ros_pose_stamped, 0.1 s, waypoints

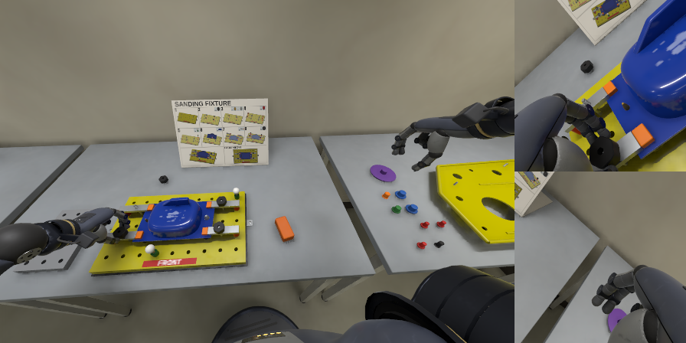R 361 -469 303, 0 0 -100, 100 -9 0, 44, tips 15 17 124, 24 77 125, 6 76 125, -10 40 66, -21 39 60. L 458 333 84, 2 -2 -100, -97 26 -3, 28, tips 15 -25 124, 24 -69 125, 6 -69 125, -10 -43 56, -22 -42 51. Base. Head -14 46. Camera 127 -19 599, 67 -16 -72, -24 -97 0
right_pose: {position: {x: 0.3605, y: -0.4689, z: 0.3032}, orientation: {x: -0.738, y: -0.674, z: -0.001, w: 0.000}}
right_gripper: {position: 0.0441}
right_thumb: {thumb_x: 0.0148, thumb_y: 0.0173, thumb_z: 0.1244}
right_index: {index_x: 0.0239, index_y: 0.0766, index_z: 0.1252}
right_middle: {middle_x: 0.0058, middle_y: 0.0761, middle_z: 0.1255}
right_ring: {ring_x: -0.0098, ring_y: 0.0404, ring_z: 0.0660}
right_little: {little_x: -0.0210, little_y: 0.0387, little_z: 0.0599}
left_pose: {position: {x: 0.4582, y: 0.3325, z: 0.0843}, orientation: {x: -0.608, y: 0.794, z: -0.016, w: 0.003}}
left_gripper: {position: 0.0284}
left_thumb: {thumb_x: 0.0151, thumb_y: -0.0255, thumb_z: 0.1239}
left_index: {index_x: 0.0239, index_y: -0.0687, index_z: 0.1250}
left_middle: {middle_x: 0.0062, middle_y: -0.0690, middle_z: 0.1247}
left_ring: {ring_x: -0.0100, ring_y: -0.0431, ring_z: 0.0558}
left_little: {little_x: -0.0219, little_y: -0.0420, little_z: 0.0505}
base: {forward: 0.0000, left: 0.0000, turn_left: 0.000}
head: {pan: -0.239, tilt: 0.804}

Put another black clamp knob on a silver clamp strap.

right_pose: {position: {x: 0.3613, y: -0.4687, z: 0.3031}, orientation: {x: -0.739, y: -0.674, z: -0.002, w: 0.001}}
right_gripper: {position: 0.0438}
right_thumb: {thumb_x: 0.0145, thumb_y: 0.0167, thumb_z: 0.1244}
right_index: {index_x: 0.0239, index_y: 0.0770, index_z: 0.1252}
right_middle: {middle_x: 0.0058, middle_y: 0.0768, middle_z: 0.1254}
right_ring: {ring_x: -0.0099, ring_y: 0.0398, ring_z: 0.0653}
right_little: {little_x: -0.0207, little_y: 0.0386, little_z: 0.0599}
left_pose: {position: {x: 0.4595, y: 0.3332, z: 0.0852}, orientation: {x: -0.609, y: 0.793, z: -0.014, w: 0.000}}
left_gripper: {position: 0.0145}
left_thumb: {thumb_x: 0.0151, thumb_y: -0.0295, thumb_z: 0.1239}
left_index: {index_x: 0.0239, index_y: -0.0667, index_z: 0.1250}
left_middle: {middle_x: 0.0062, middle_y: -0.0680, middle_z: 0.1247}
left_ring: {ring_x: -0.0101, ring_y: -0.0433, ring_z: 0.0557}
left_little: {little_x: -0.0215, little_y: -0.0420, little_z: 0.0504}
base: {forward: 0.0001, left: 0.0000, turn_left: 0.000}
head: {pan: -0.237, tilt: 0.805}
